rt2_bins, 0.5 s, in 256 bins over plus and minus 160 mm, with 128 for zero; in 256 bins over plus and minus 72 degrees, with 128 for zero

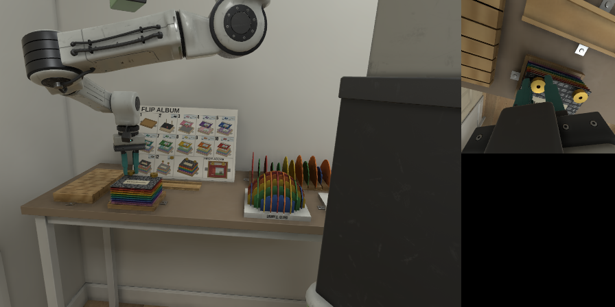R 737 145 65, 0 0 -100, -8 -100 0, 23. Base. Camera -213 325 372, 83 -50 -25, -51 -86 4

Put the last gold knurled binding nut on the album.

0 127 128 128 129 128 23 218 128 128 128
